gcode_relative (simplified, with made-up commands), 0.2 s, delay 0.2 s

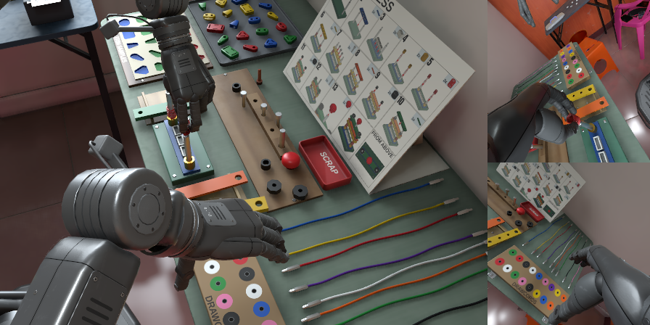R 438 -256 246, 0 0 -100, 97 25 0, 96, tips 15 -12 123, 21 106 124, 4 106 125, -13 107 122, -28 104 102. L 452 108 148, -3 -1 -100, -18 98 -1, 12, tips 15 -33 124, 24 -60 125, 6 -60 125, -10 -43 56, -22 -42 51. Camera 377 -574 784, 18 64 -74, 96 -28 -1

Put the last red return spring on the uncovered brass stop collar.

T2 G91 G1 X0.9 Y-0.2 Z-2.8 A0.0 B0.0 C0.0 S0.0
